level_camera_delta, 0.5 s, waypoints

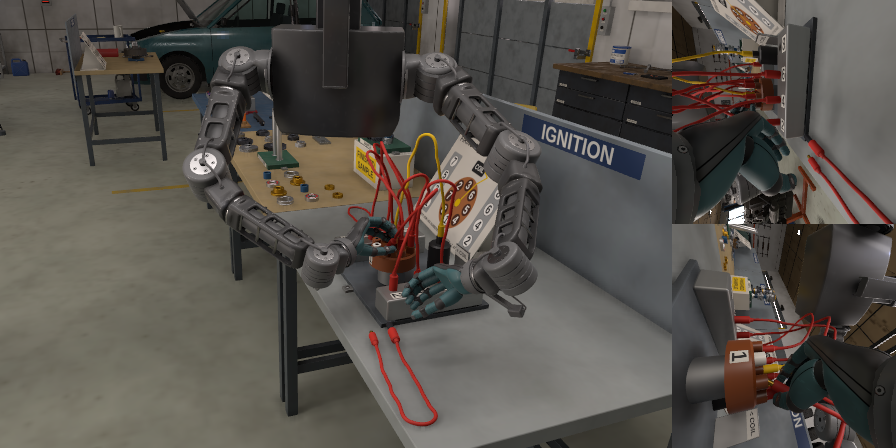R 136 563 1216, 90 32 30, -9 -55 83, 13, tips 15 32 125, 21 60 126, 3 60 126, -12 59 122. L 171 598 986, -77 64 -4, 2 -4 -100, 28, tips 15 -25 124, 21 -69 125, 4 -68 125, -13 -69 122. Base. Camera 1500, 1 39 92, 100 -2 0

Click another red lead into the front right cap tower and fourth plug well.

R500500500500500500487t504529488i499481492m501491496r500493499 L500500500500499500501t500500500i500500500m500499500 B500500500
